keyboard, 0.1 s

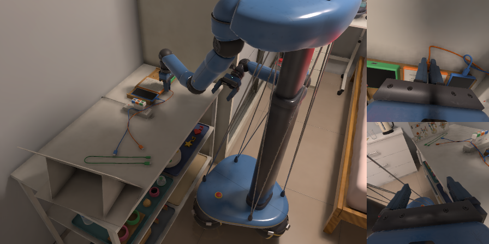R 194 943 1276, -63 41 -66, -72 0 69, 92. L -108 1018 1443, -1 100 0, -46 -1 -89, 11. Base. Camera 1054, -1 67 75, 100 1 0

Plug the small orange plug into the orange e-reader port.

L> z15
